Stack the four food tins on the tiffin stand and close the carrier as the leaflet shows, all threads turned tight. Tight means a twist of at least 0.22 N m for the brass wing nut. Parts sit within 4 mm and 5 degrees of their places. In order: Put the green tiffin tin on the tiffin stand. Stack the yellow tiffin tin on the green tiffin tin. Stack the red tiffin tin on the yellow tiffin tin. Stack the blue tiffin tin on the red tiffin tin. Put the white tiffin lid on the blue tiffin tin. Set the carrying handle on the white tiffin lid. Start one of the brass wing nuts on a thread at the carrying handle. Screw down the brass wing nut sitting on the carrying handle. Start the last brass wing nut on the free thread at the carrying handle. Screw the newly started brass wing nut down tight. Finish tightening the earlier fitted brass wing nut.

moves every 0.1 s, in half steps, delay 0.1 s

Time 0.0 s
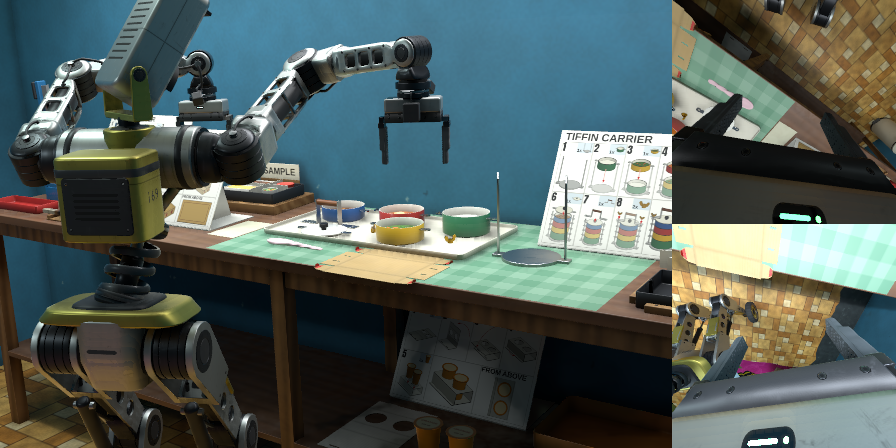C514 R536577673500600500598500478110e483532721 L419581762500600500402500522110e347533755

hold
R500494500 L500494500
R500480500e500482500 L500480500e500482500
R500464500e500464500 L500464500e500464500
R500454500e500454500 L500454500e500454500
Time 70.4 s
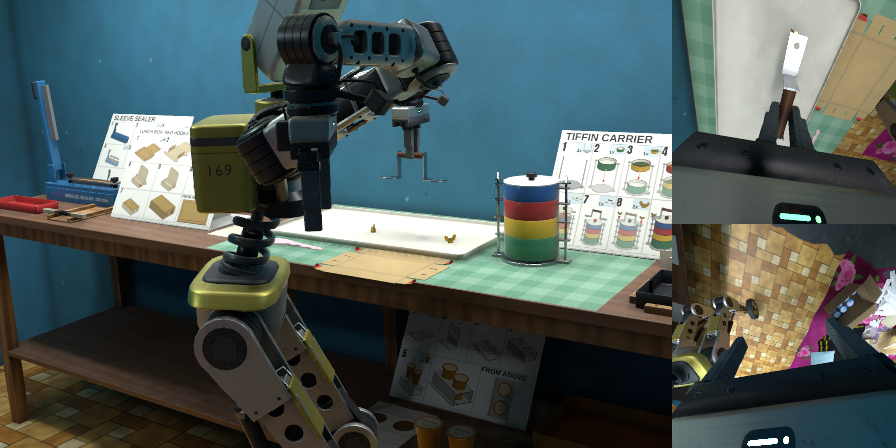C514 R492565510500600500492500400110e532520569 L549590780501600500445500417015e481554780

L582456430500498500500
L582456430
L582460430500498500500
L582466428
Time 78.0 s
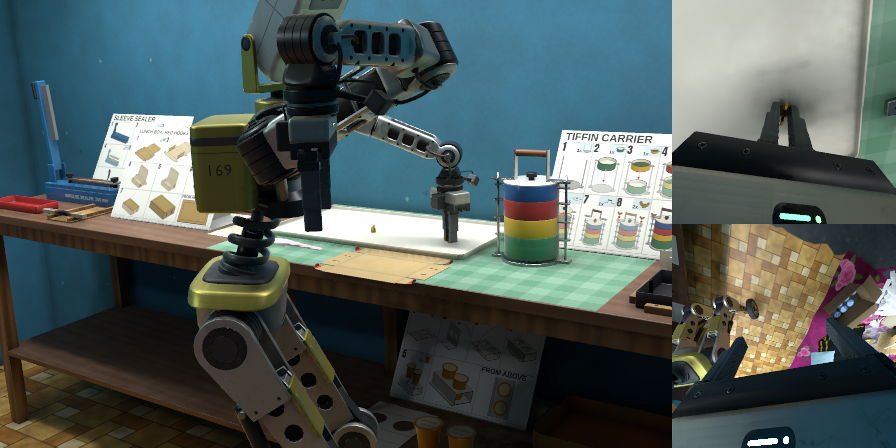C514 R492565510500600500492500400110e532520569 L566644767500600500542500409013e500560777

L503454497500494500500
L514428485500478500500
L523412473500460500500
L532404463500446500500
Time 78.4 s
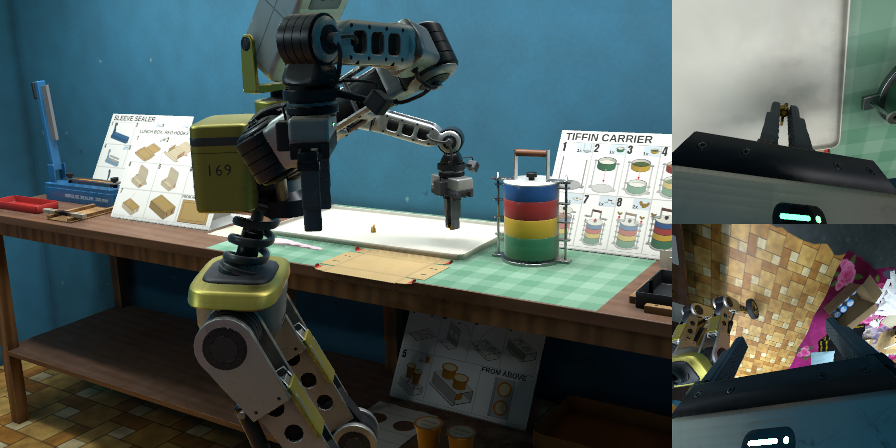C514 R492565510500600500492500400110e532520569 L568630764500600500556500417013e499558778

L535402459500438500500
Re500500500 L535402457500434500500e538482489
L538402456500434502500
L538402456500434502500
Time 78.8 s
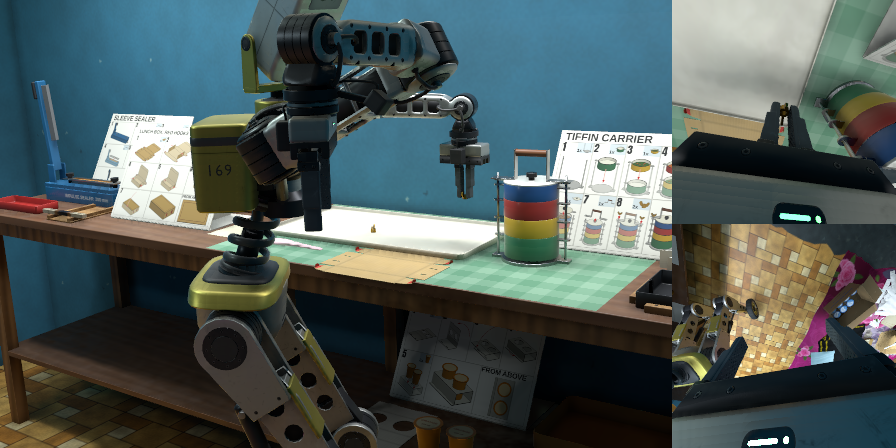C514 R492565510500600500492500400110e532520569 L575611756501600500585499447013e504556776

L538408454500432502500
L543416451500424500500
L547430446500418500500
L544452449500424500500
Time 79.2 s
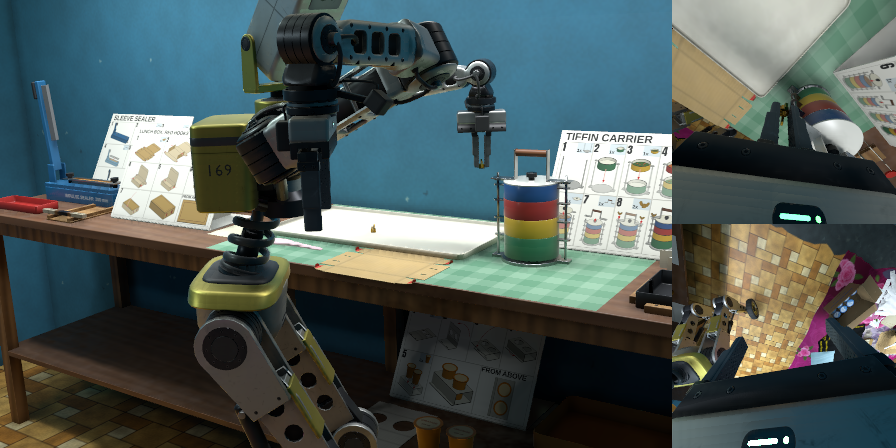C514 R492565510500600500492500400110e532520569 L583592746500600500600500497013e515552771

L535470457500436500500
L523494473500456500500
L512512486500478500500
L503514497500492500500
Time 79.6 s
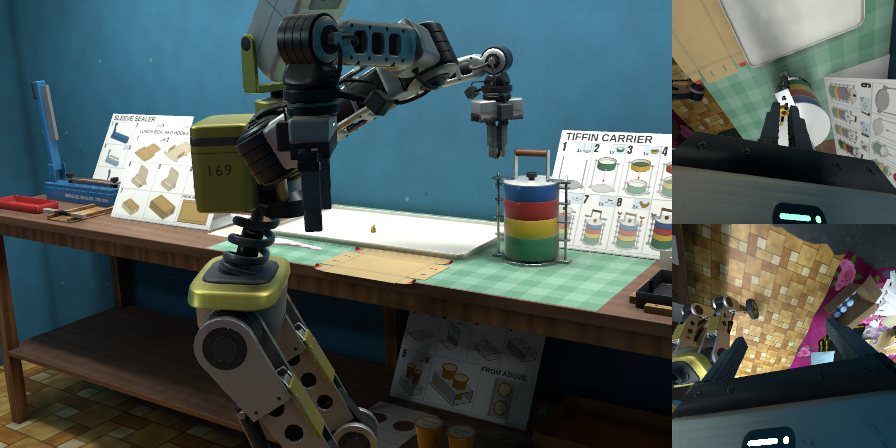C514 R492565510500600500492500400110e532520569 L590588738500600500592500538013e525549765

hold
L500500500
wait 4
L500508500
L500516500
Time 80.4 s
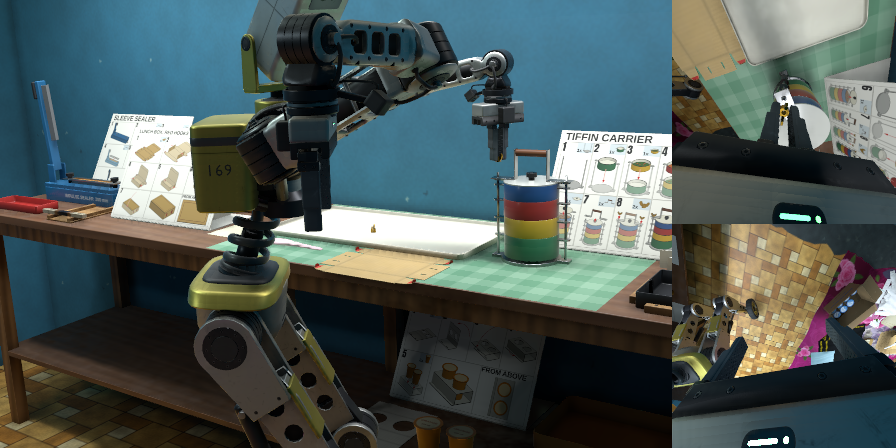C514 R492565510500600500492500400110e532520569 L590588738500600500592500539013e525550765

L500520500
L498518500
L498516500
L500516500
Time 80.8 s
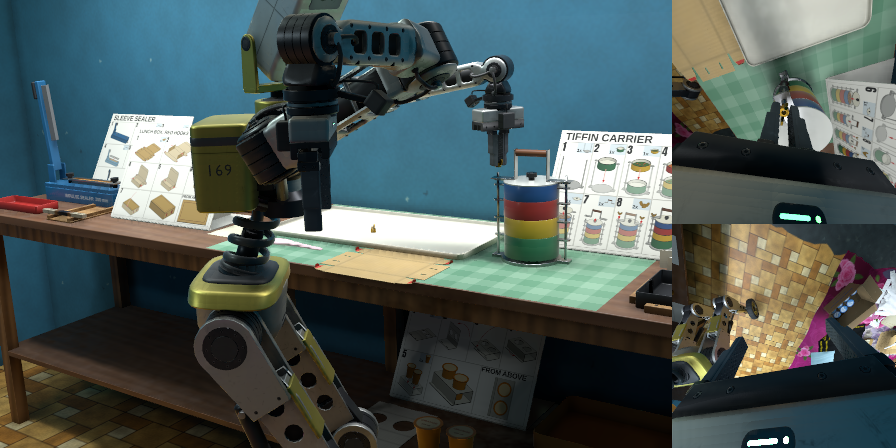C514 R492565510500600500492500400110e532520569 L590592738500600500592500539013e525551765

L500514502e498496501
L500512502
L500512500
L500512500
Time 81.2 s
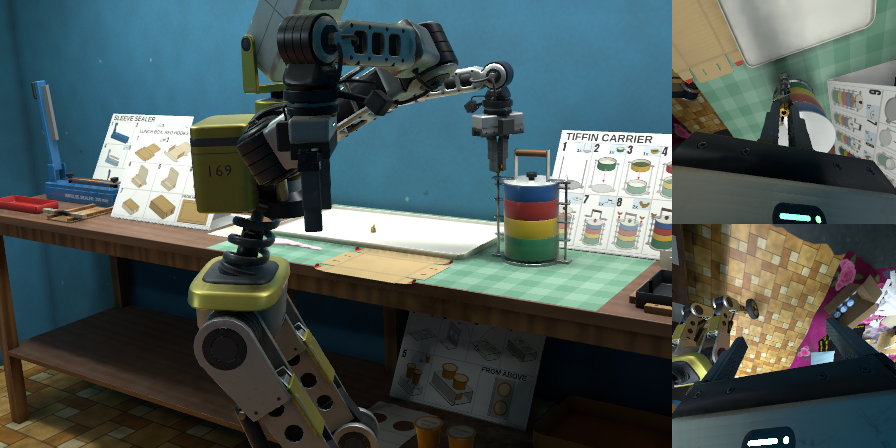C514 R492565510500600500492500400110e532520569 L590595738500600500592500539013e524551766

L500508500
L500502500500508500500
L500502500500548500500
L500502500500594500500
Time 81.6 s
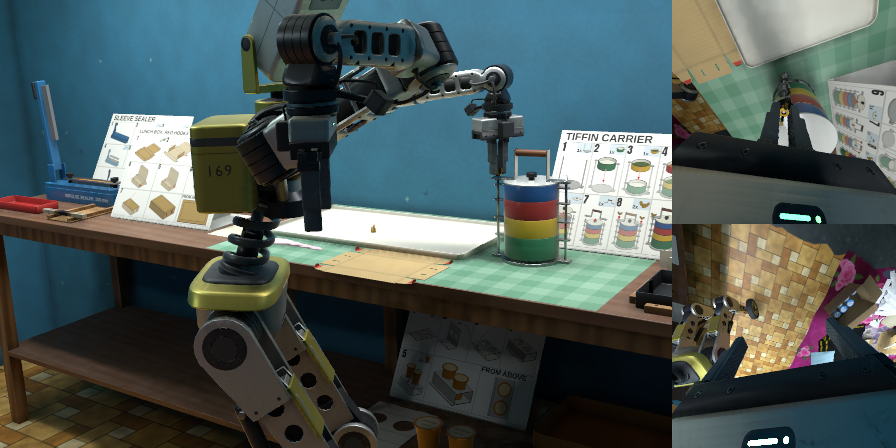C514 R492565510500600500492500400110e532520569 L590597738500600500593500537013e524551766

L500502500500616500500
L500502500500620500500
L500502500500620498500
L500502500500622500500
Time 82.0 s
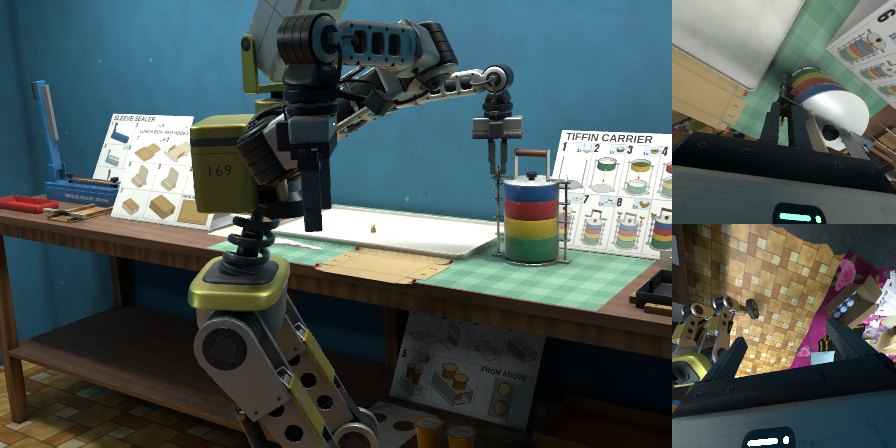C514 R492565510500600500492500400110e532520569 L590597738500600500592500462013e524552766

L500502500500622500500e502496499
L500502500500620500500
L500500500500620500500
L500500500500622500500
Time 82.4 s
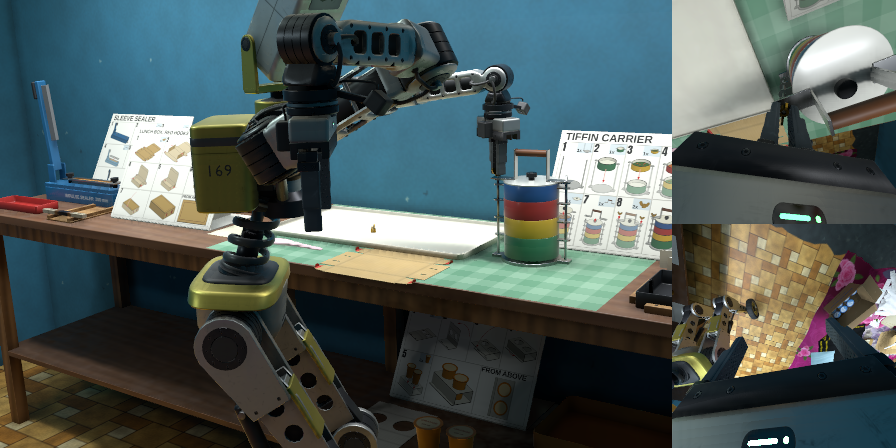C514 R492565510500600500492500400110e532520569 L590597738500600500528500404013e524552766

L500500500500622500500
L500500500500620500500
L500500502500620500500e500496500
L500500502500620500500
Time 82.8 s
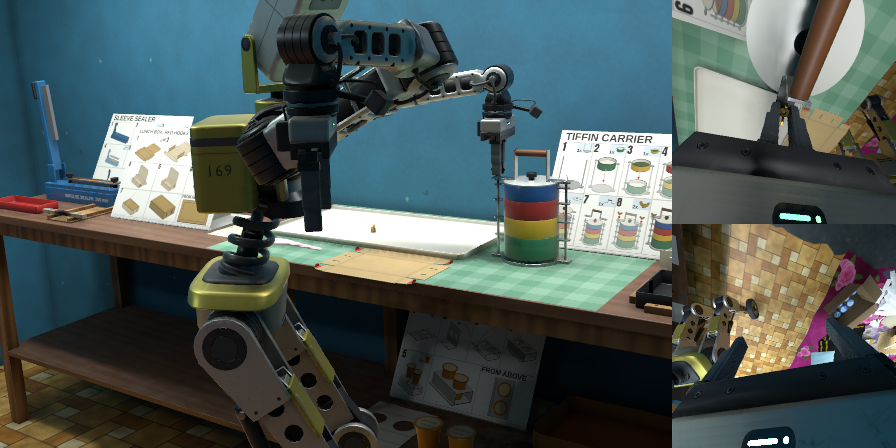C514 R492565510500600500492500400110e532520569 L590597738500600500443501418013e524553766

L500500502500620500500
L500500502500622500500
L500500502500622500500
L500500502500620500500
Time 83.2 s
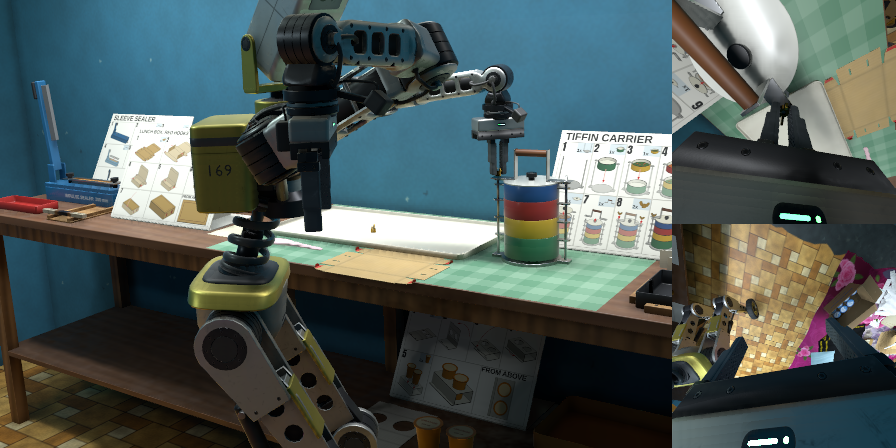C514 R492565510500600500492500400110e532520569 L590597738501600500400501493013e524552766

L500500502500620500500e502494499
L500500502500620500500
L500500502500620500500
L500500502500622500500
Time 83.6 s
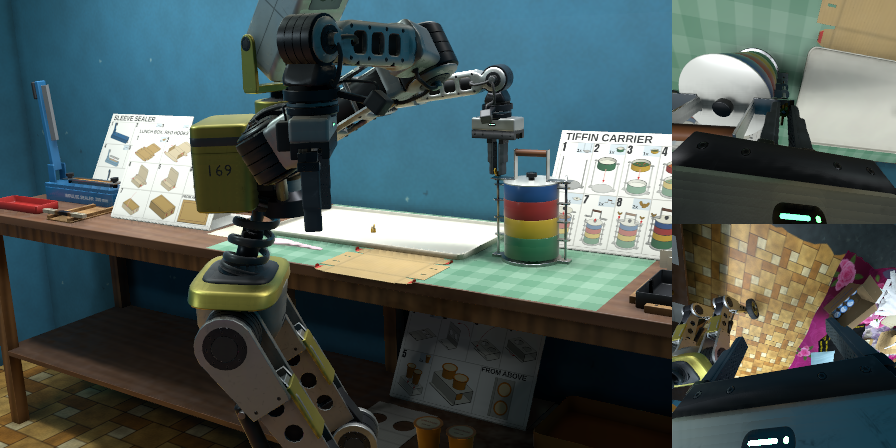C514 R492565510500600500492500400110e532520569 L590597738501600500432500573013e524552766

L500500502500622500500
L500500502500612500500
L500500500500570500500
L500500500500526500500
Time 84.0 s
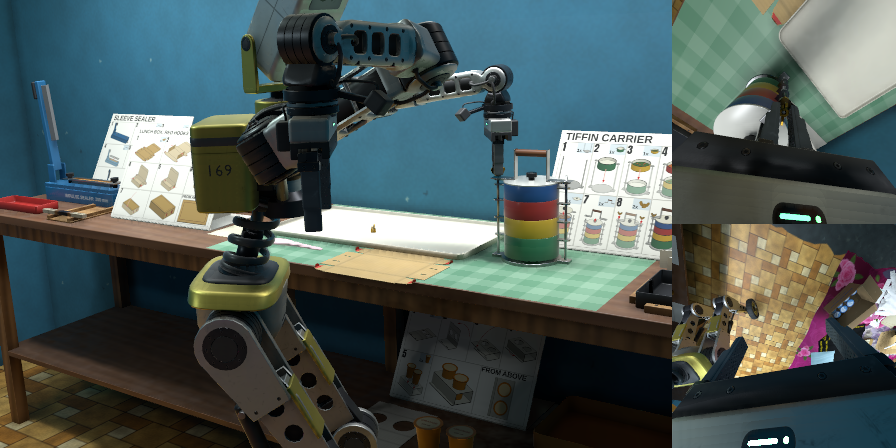C514 R492565510500600500492500400110e532520569 L590597738500600500512500599013e524553766

hold
hold
L500500500500500500524
hold
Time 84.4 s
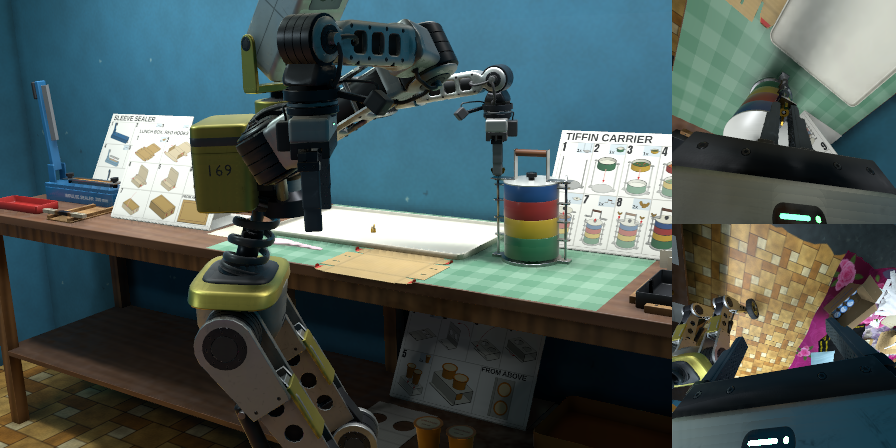C514 R492565510500600500492500400110e532520569 L590597738500600500524500597013e524553766

hold
hold
L500498500500492500500
L500486500500452500500e498486500
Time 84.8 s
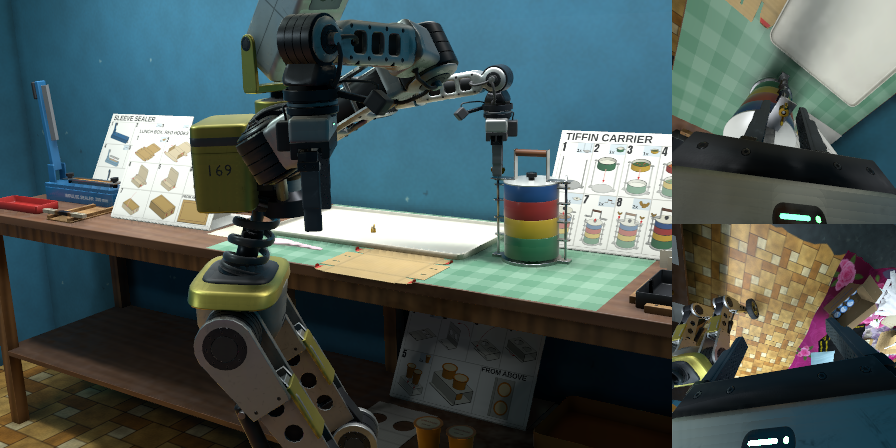C514 R492565510500600500492500400110e532520569 L590597738500600500524500597037e524553766

L502476500500406500500e498486500
L500476500500384500500
L500484500500378500500
L500492500500378500500
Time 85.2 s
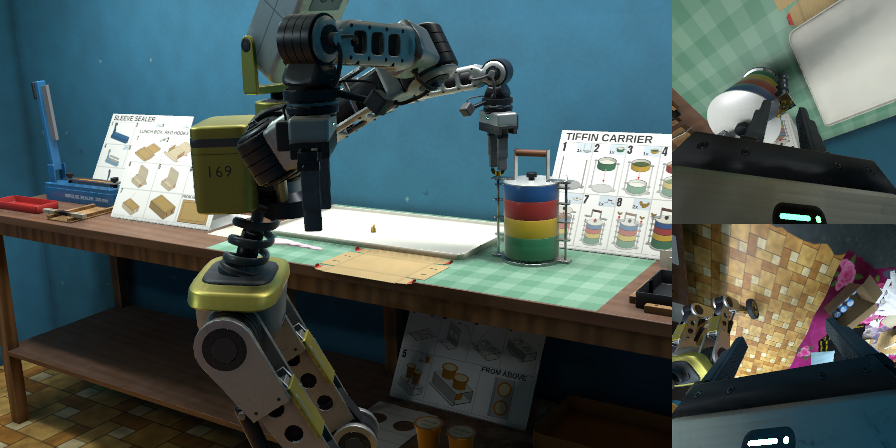C514 R492565510500600500492500400110e531520569 L590593738500600500467500595037e524551766

L500496500500378500500
L500500500500380500500
L500500500500380500500
L500500500500378500500e500494500
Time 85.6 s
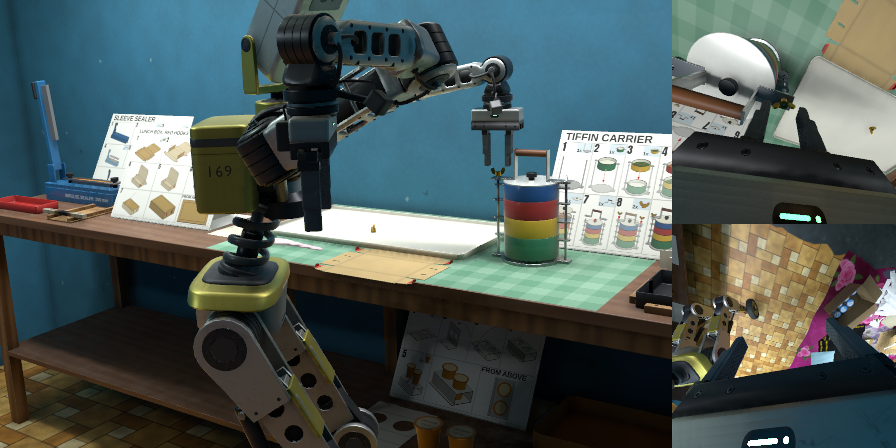C514 R492565510500600500492500400110e531520569 L590592738501600500406501533037e524551765

L500500500500378500500
L500500500500378500500
L500500500500378500500
L500500500500380500500
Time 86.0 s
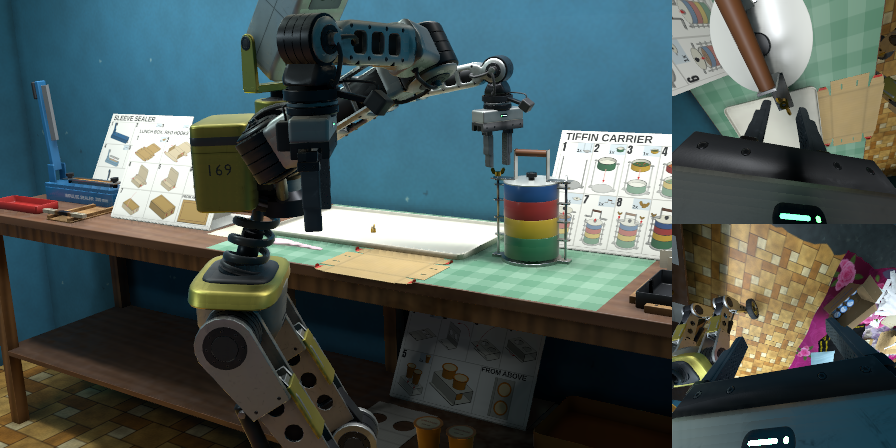C514 R492565510500600500492500400110e532520569 L590592738501600500415501447037e525551765

L500500500500380500500
L500500500500378500500e496492501
L500500500500378500500
L500498500500378500500
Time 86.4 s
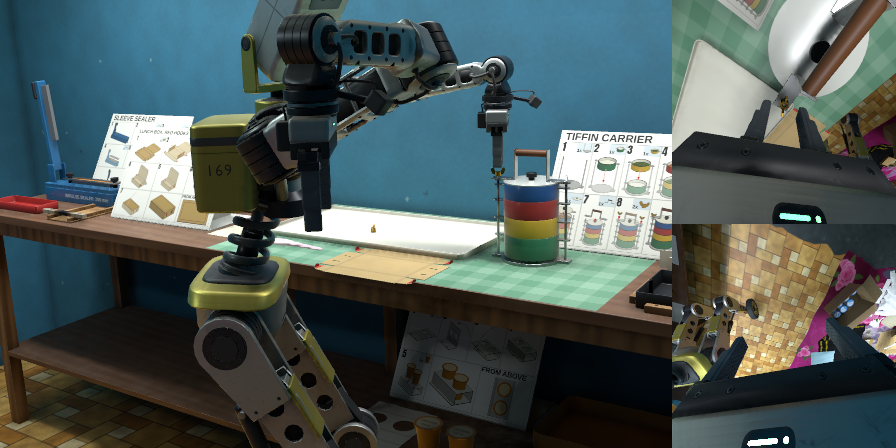C514 R492565510500600500492500400110e532520569 L590592738500600500488500401037e525550765

L500500500500380500500
L500502500500380500500
L500500500500378500500
L500498500500378500500
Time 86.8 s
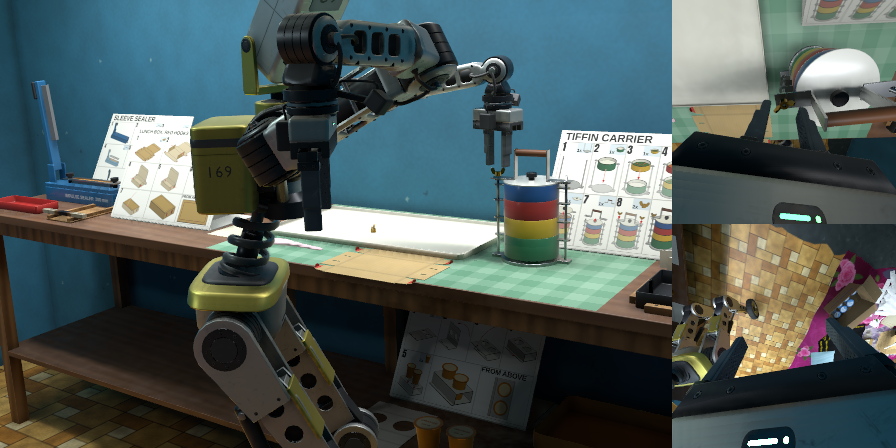C514 R492565510500600500492500400110e531520569 L590592738500600500570500429037e524550765

L500500500500378500500
L500500500500380500500e500492500
L500504500500380500500
L500518500500378500500
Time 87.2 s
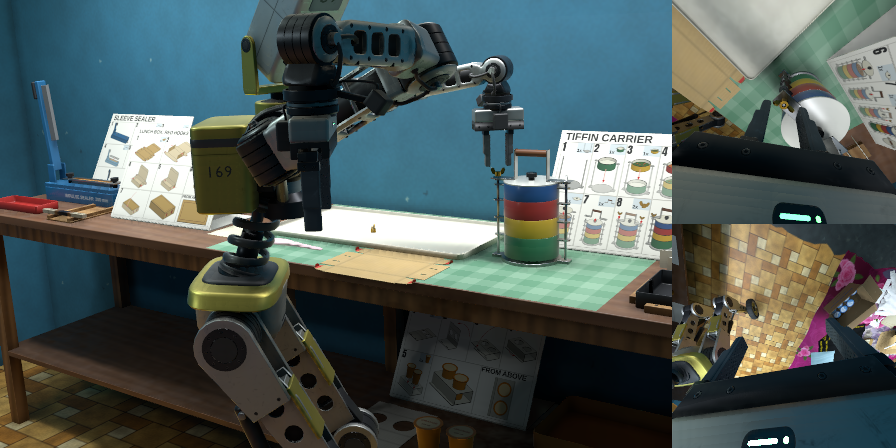C514 R492565510500600500492500400110e532520569 L590592738501600500598499522037e524549765

L500532502500386500500
L500524502500428500500
L500510500
L500502498500496500500
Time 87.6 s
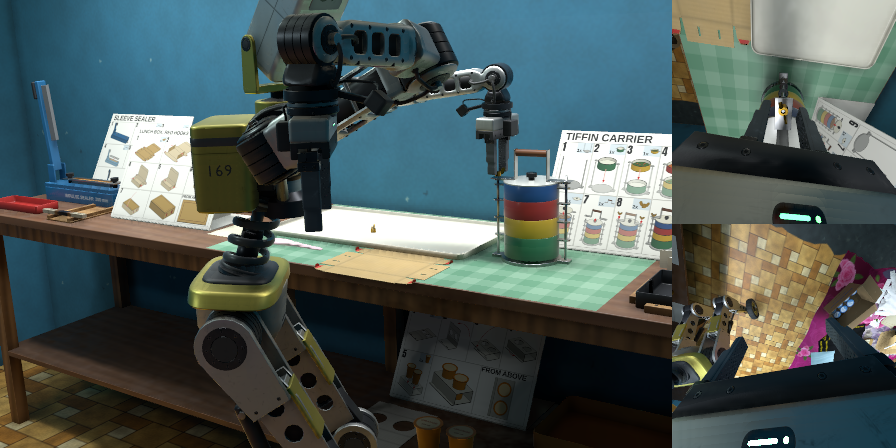C514 R492565510500600500492500400110e532520569 L590596738501600500564499577037e524551766

hold
hold
L500500500500502502463
hold
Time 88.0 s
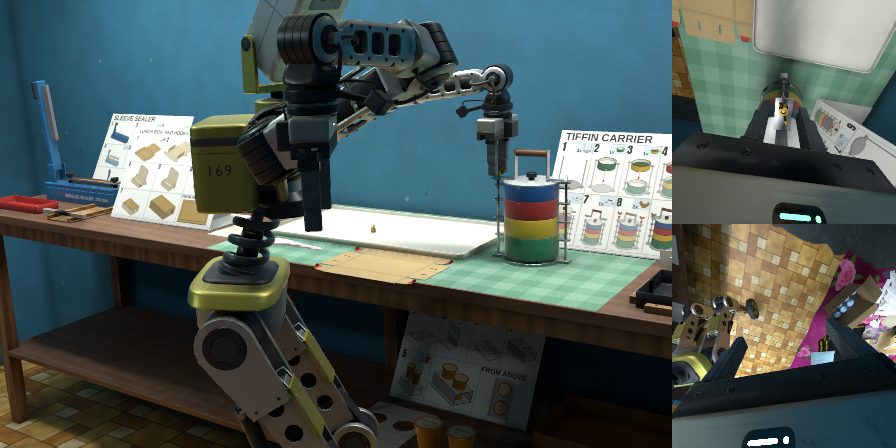C514 R492565510500600500492500400110e532520569 L590597738501600500564499577037e524551766

L500500500500500500500
hold
L500500500500508500500
L500500500500550500500
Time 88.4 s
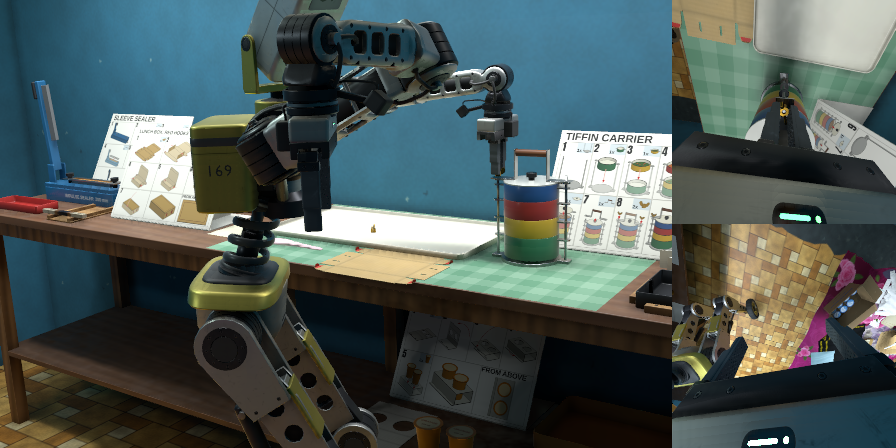C514 R492565510500600500492500400110e532520569 L590597738500600500564500577012e524551766

L500500500500594500500
L500500500500616500500
L500500500500622500500
L500500500498622500500e498498501
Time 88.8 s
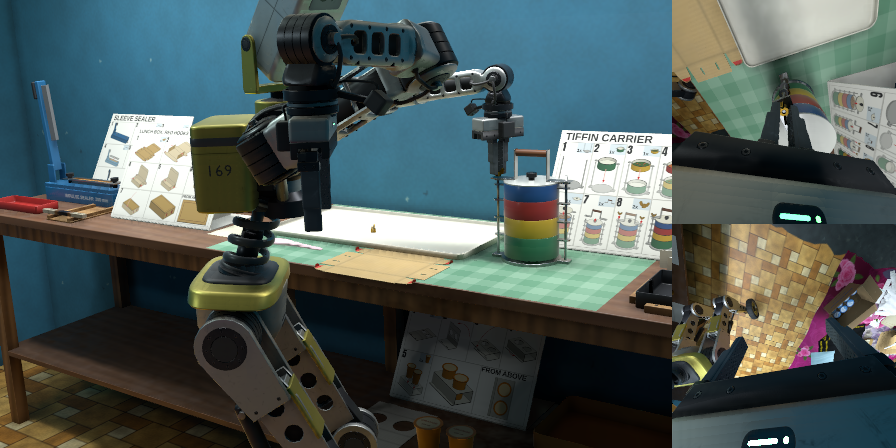C514 R492565510500600500492500400110e532520569 L590597738500600500598500519012e524552766

L500500500500622500500
L500500500500622500500
L500500500500622500500
L500500500500622500500
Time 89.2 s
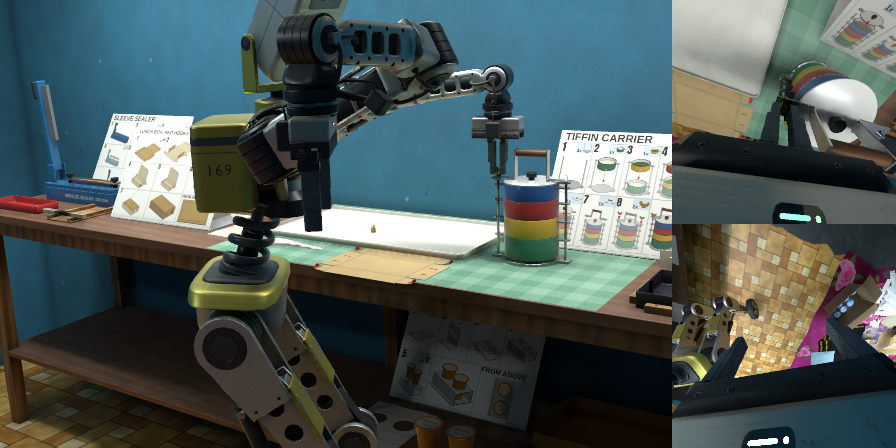C514 R492565510500600500492500400110e532520569 L590597738500600500576500435012e524552766

L500500500500622500500e500496500
L500500500500622500500
L500500500500622500500
L500500500500622500500
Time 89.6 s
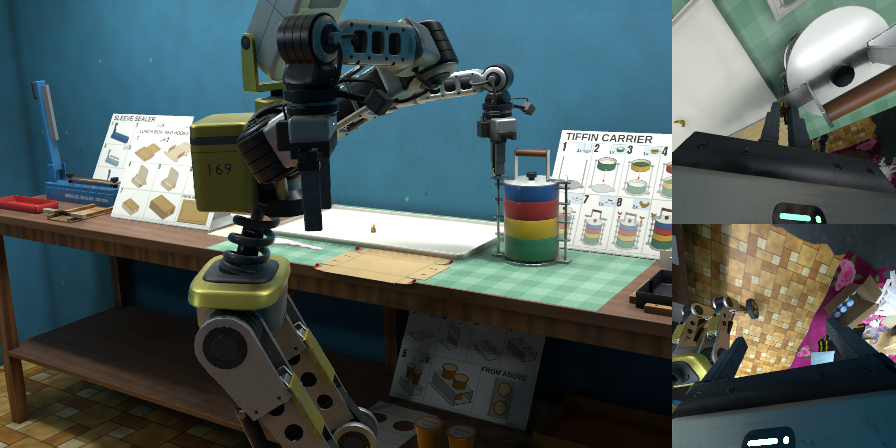C514 R492565510500600500492500400110e532519569 L590597738500600500496500400012e524552766

L500500500500622500500
L500500500500620500500
L500500500500620500500e496496501
L500500500500622500500
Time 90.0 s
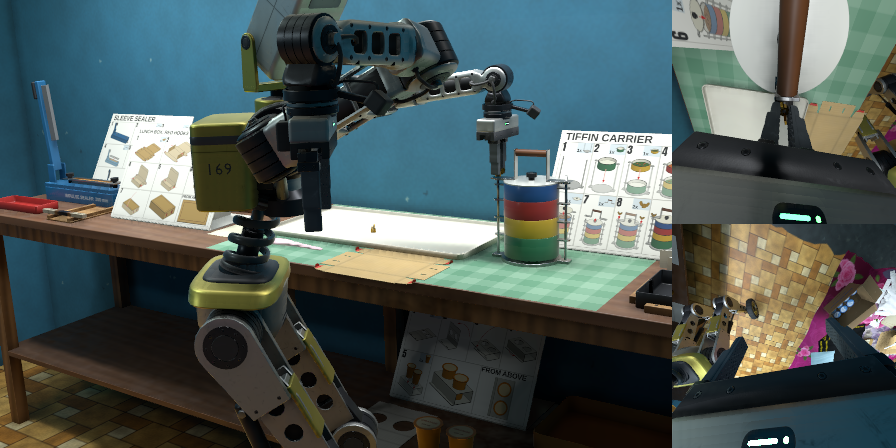C514 R492565510500600500492500400110e532519569 L590597738501600500427501432012e524552766

L500500500500622500500
L500500500500622500500
L500500500500622500500
L500500500500622500500
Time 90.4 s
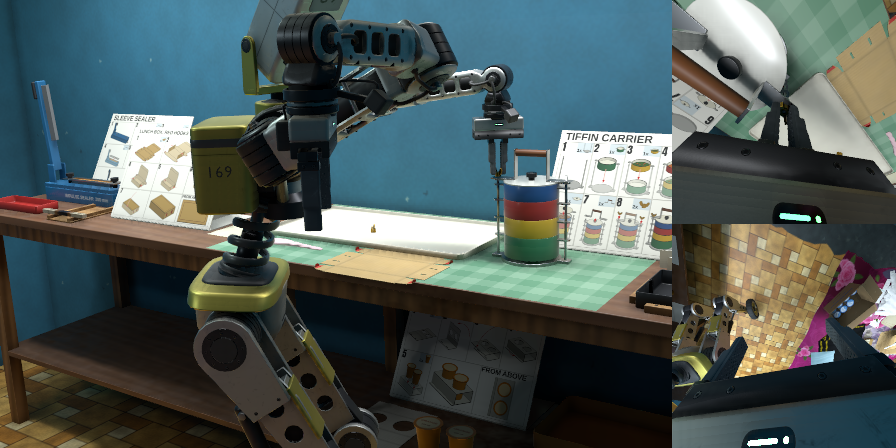C514 R492565510500600500492500400110e531520569 L590597738501600500401501515012e524552766

L500500500500622500500e500494500
L500500500500622500500
L500500500500622500500
L500500500500622500500
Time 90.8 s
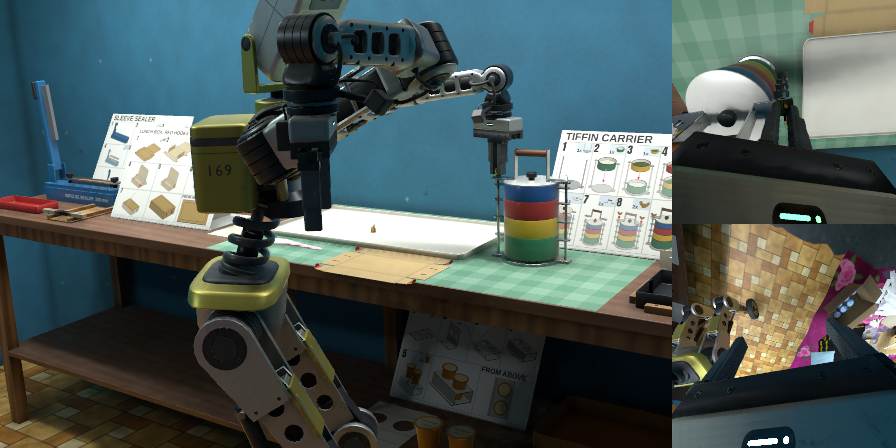C514 R492565510500600500492500400110e532520569 L590597738501600500451500587012e524552766

L500500500500614500500
L500500500500572500500
hold
L500500500500504500500
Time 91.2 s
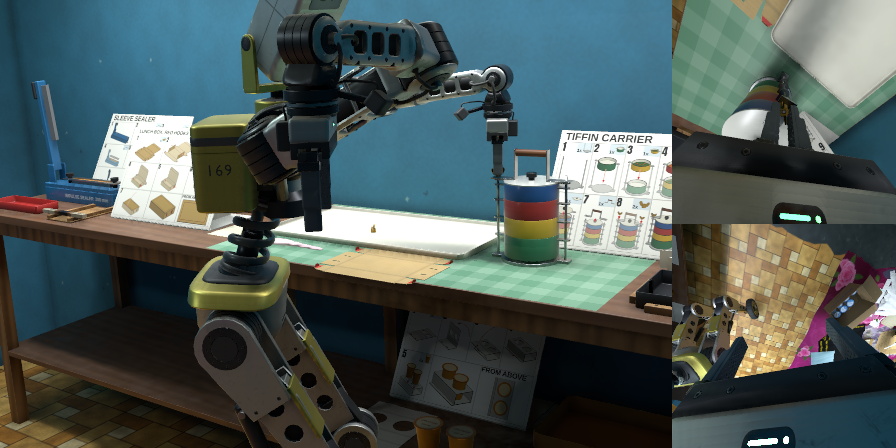C514 R492565510500600500492500400110e532520569 L590597738501600500523500597012e524552766

hold
hold
L500500500500500500525
hold
hold
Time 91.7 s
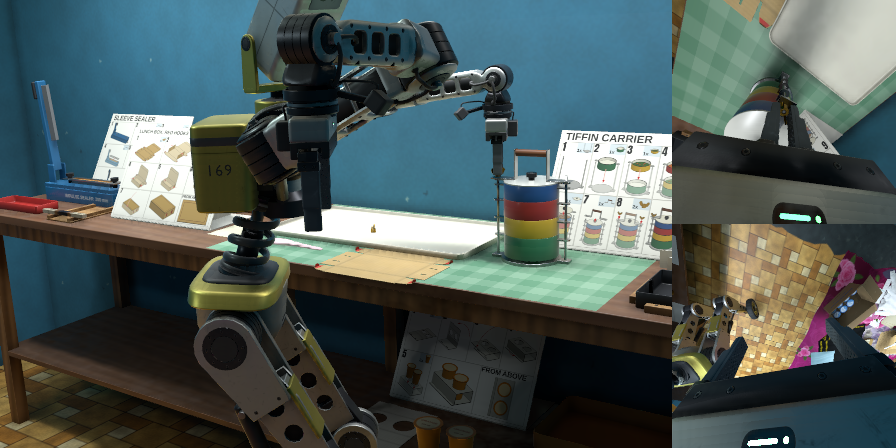C514 R492565510500600500492500400110e532520569 L590597738500600500525500597016e524552766

hold
L500498500500492500500
L500486500500450500500
L500476500500404500500
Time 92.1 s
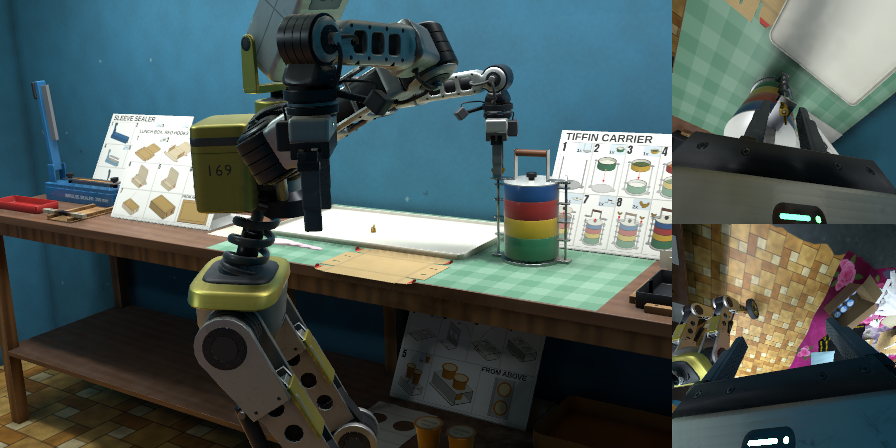C514 R492565510500600500492500400110e532520569 L590597738500600500523500597037e524552766

L500478500500382500500e498486500
L500484500500380500500
L500490500500378500500
L500496500500378500500
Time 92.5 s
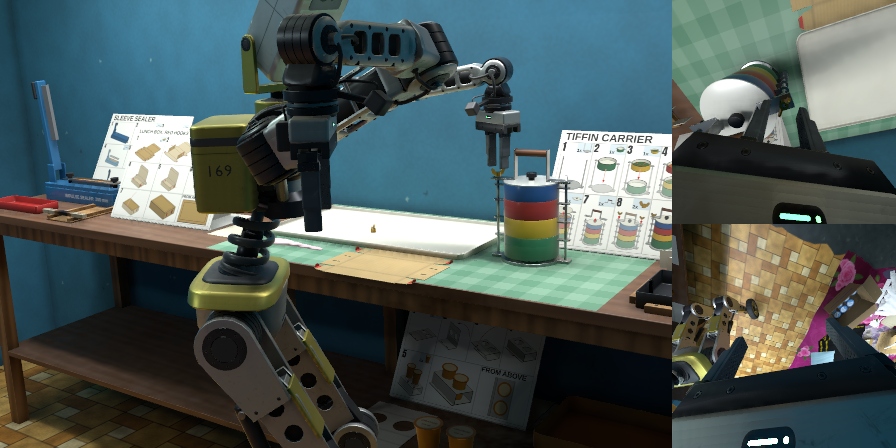C514 R492565510500600500492500400110e532520569 L590592738501600500448500585037e524550765

L500500502500378500500
L500502500500378500500
L500500500500378500500
L500500500500380500500
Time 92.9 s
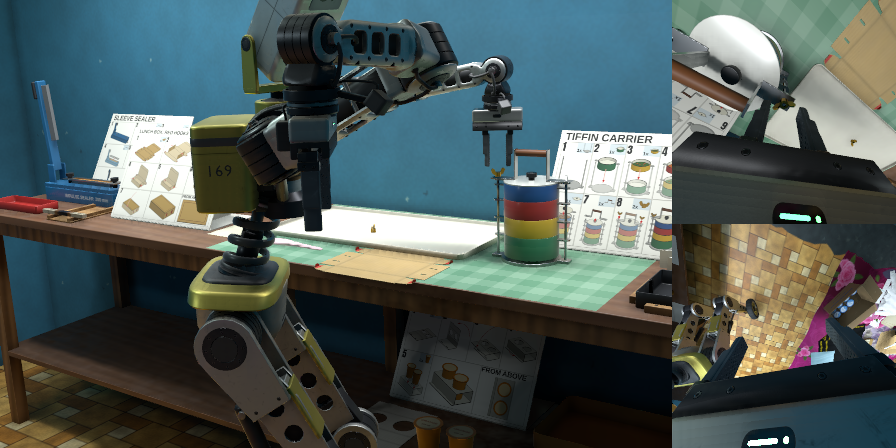C514 R492565510500600500492500400110e532520569 L590592738501600501401500512037e525551765

L500500500500380500500e500494500
L500500500500378500500
L500500500500378500500
L500502500500378500500
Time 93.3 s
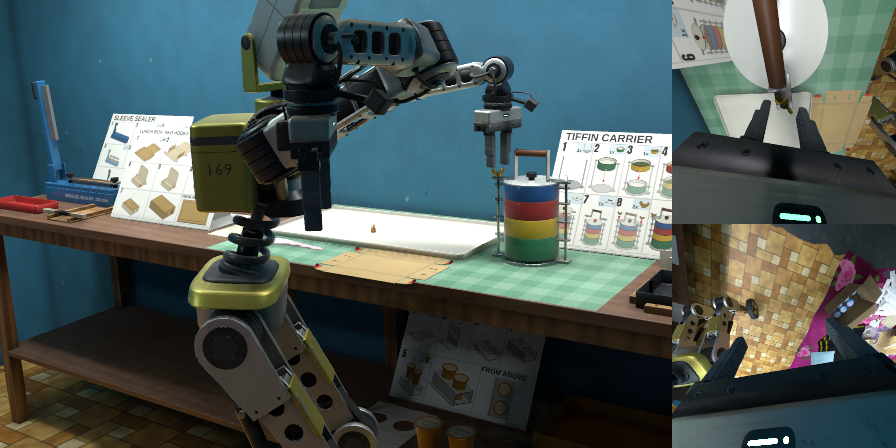C514 R492565510500600500492500400110e532519569 L590592738500600501429500430037e525550765

L500500500500378500500
L500500500500378500500
L500500500500378500500e496492501
L500500500500378500500
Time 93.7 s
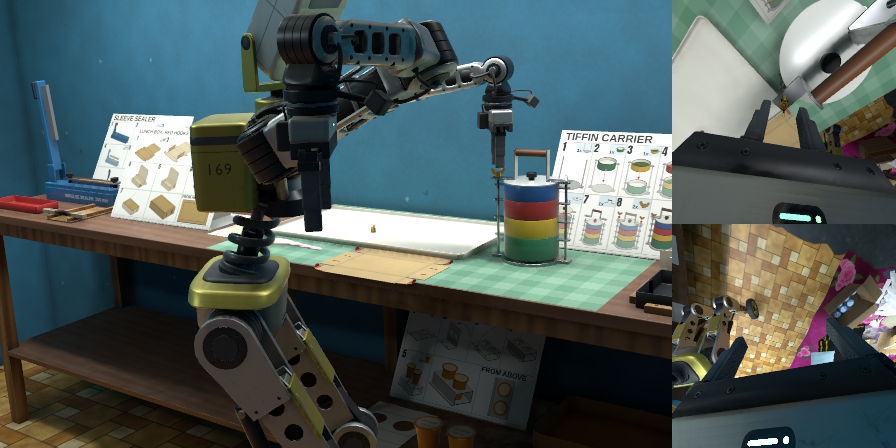C514 R492565510500600500492500400110e532520569 L590592738500600500522500402037e525550765

L500498500500378500500
L500500500500380500500
L500500500500380500500
L500500500500378500500
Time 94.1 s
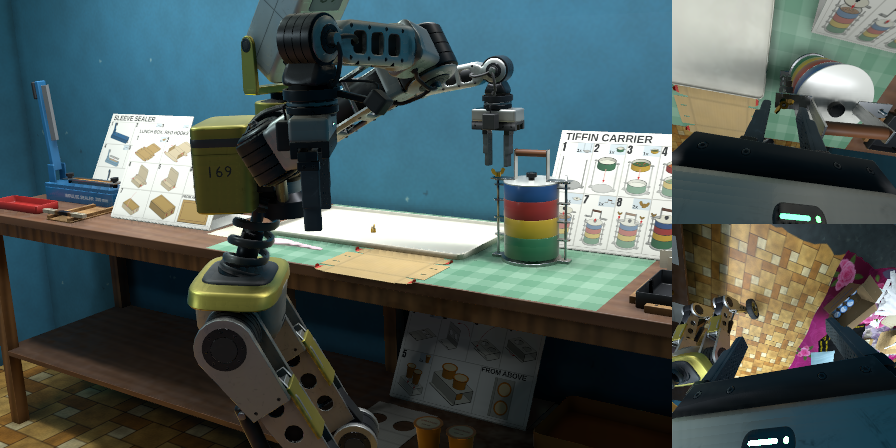C514 R492565510500600500492500400110e531520569 L590592738500600500585500447037e524550765

L500500500500378500500
L500504500500378500500
L500518500500378500500e502500500
L500532500500386502500e495502503
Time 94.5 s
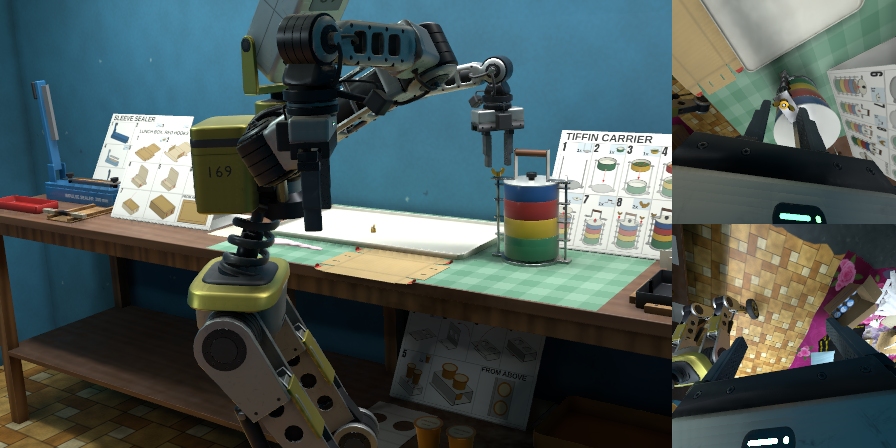C514 R492565510500600500492500400110e531520569 L590592738501600500594499533037e524550765

L500526500500428502500
L500510500500474500500
hold
hold
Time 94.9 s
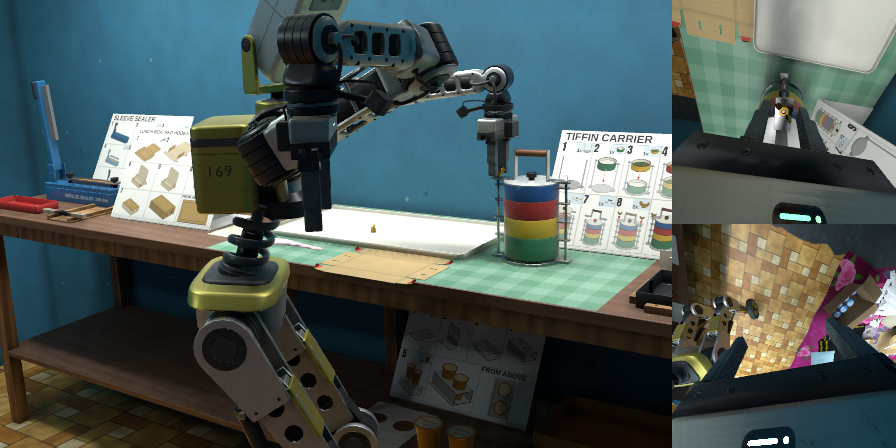C514 R492565510500600500492500400110e531520569 L590597738500600500563500577037e524551766

L500500500500500500463
hold
hold
hold
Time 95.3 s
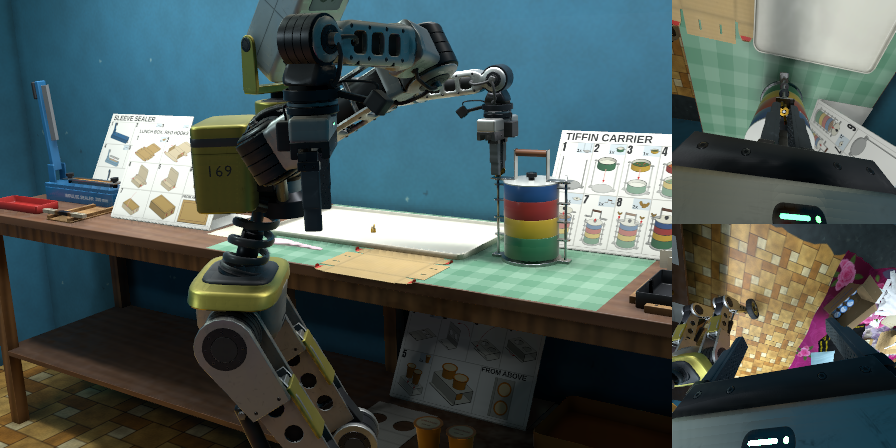C514 R492565510500600500492500400110e531520569 L590597738501600500563500578012e524551766

L500500500500510500500
L500500500500550500500
L500500500500594500500
L500500500500618500500
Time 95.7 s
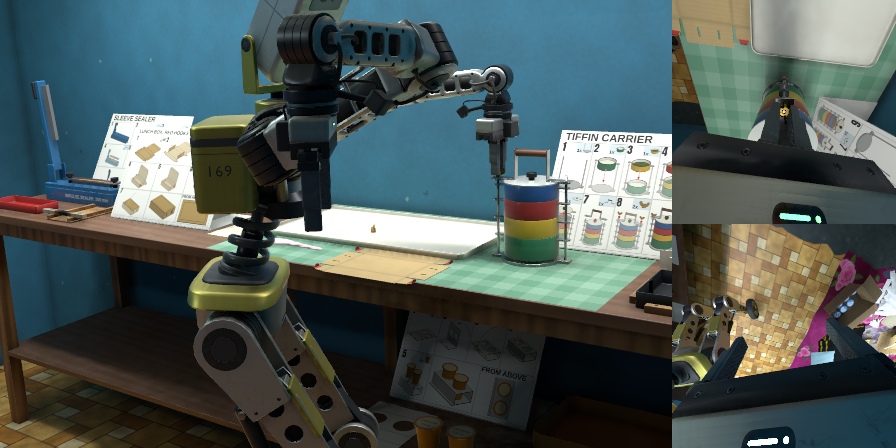C514 R492565510500600500492500400110e531520569 L590597738500600500580500559012e524551766

L500500500500622500500
L500500500500622500500
L500500500500622500500
L500500500500622500500e502494499
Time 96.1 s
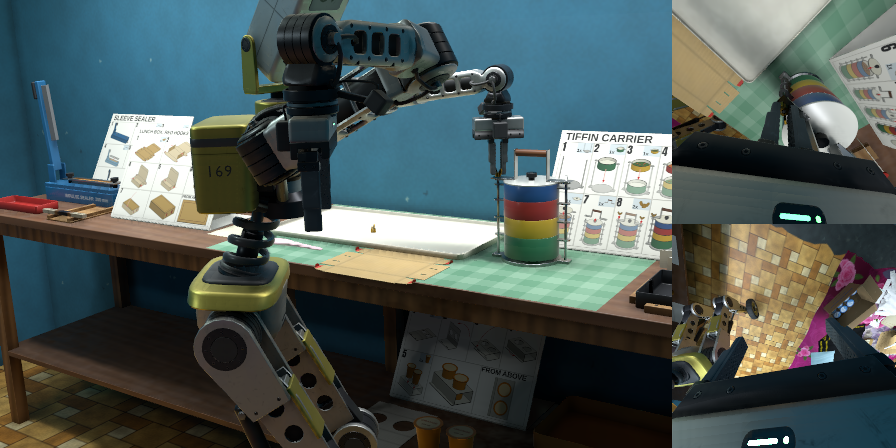C514 R492565510500600500492500400110e531520569 L590597738500600500599500485012e524552766

L500500500500622500500
L500500500500622500500
L500500500500622500500
L500500500500622500500
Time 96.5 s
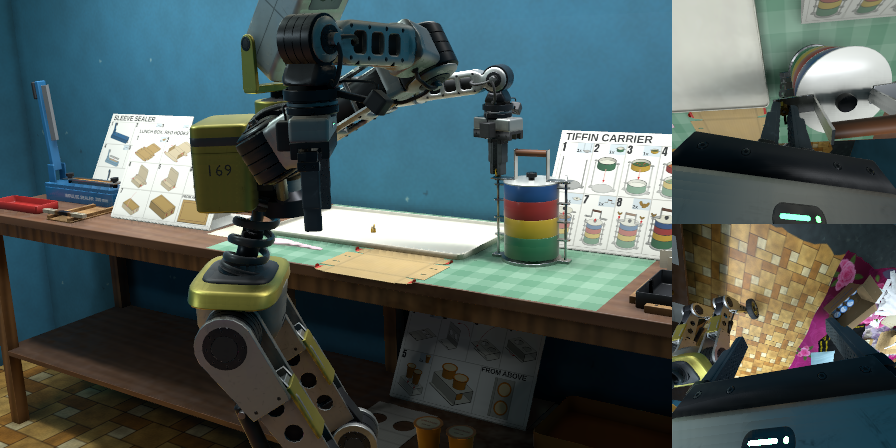C514 R492565510500600500492500400110e532520569 L590597738500600500550500413012e524551766

L500500500500620500500
L500500500500620500500
L500500500498622500500e500494500
L500500500498622500500
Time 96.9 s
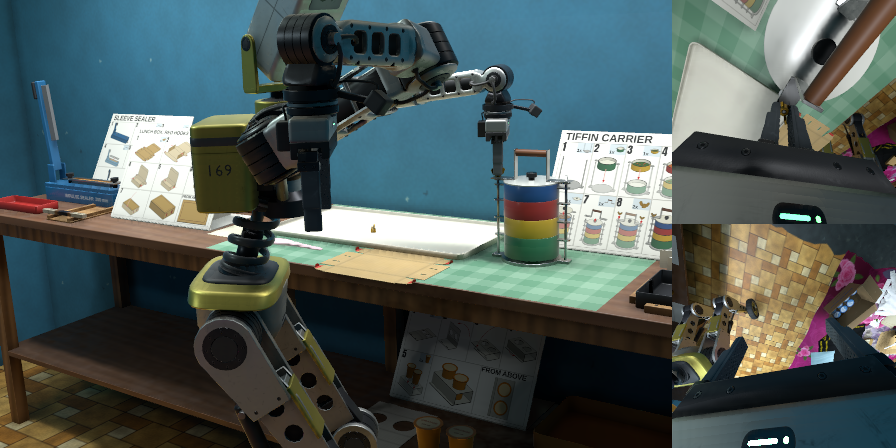C514 R492565510500600500492500400110e532520569 L590597738500600501464501407012e524552766

L500500500500622500500
L500500500500622500500
L500500500500622500500
L500500500500622500500
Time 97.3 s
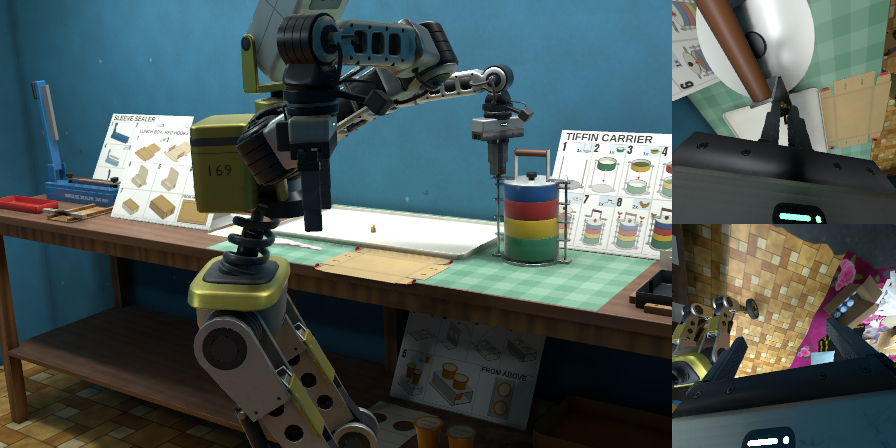C514 R492565510500600500492500400110e532520569 L590597738500600500404500471012e524552766

L500500500500622500500
L500500500500622500500e502496499
L500500500500622500500
L500500500500622500500
